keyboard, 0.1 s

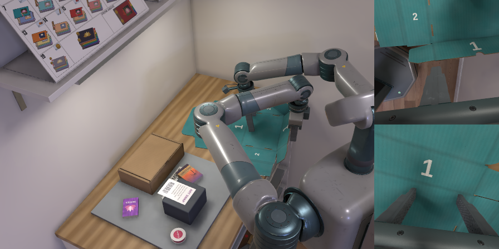R 183 1144 1305, 16 99 -1, 19 -2 98, 91. L 315 1069 1107, 2 99 10, 27 -10 96, 0. Base. Camera 1161, -6 66 75, 100 9 0

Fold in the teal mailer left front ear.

L> a2 f3
